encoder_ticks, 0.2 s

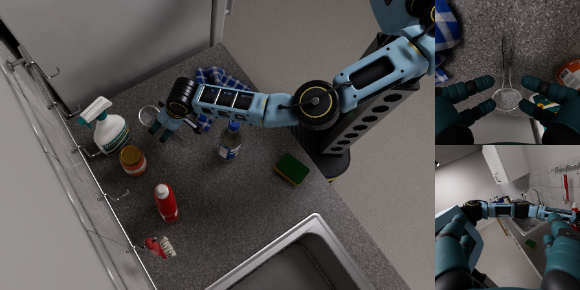R joints 39 27 -17 116 120 -77 76, 362 -16 519, -29 96 -7, 89 24 -39, 112, tips 19 -66 131, 19 66 131, -19 66 131, -19 -66 131. L joints 59 30 -73 49 -111 58 75, 628 269 54, 25 -8 -97, 53 84 7, 31, tips 19 24 109, 19 -23 109, -19 -23 109, -19 23 109. Torso joints 848. Camera 528 683 1004, -5 -35 -93, -100 -2 6
2497,2351,1852,3372,3418,1171,2909,112,19,-66,131,19,66,131,-19,66,131,-19,-66,131,2715,2387,1219,2601,782,2705,2905,31,19,24,109,19,-23,109,-19,-23,109,-19,23,109,848

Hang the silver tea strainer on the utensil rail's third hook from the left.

2497,2351,1852,3371,3418,1171,2909,112,19,-66,131,19,66,131,-19,66,131,-19,-66,131,2706,2357,1220,2544,788,2681,2876,27,19,21,107,19,-19,107,-19,-19,107,-19,19,107,848
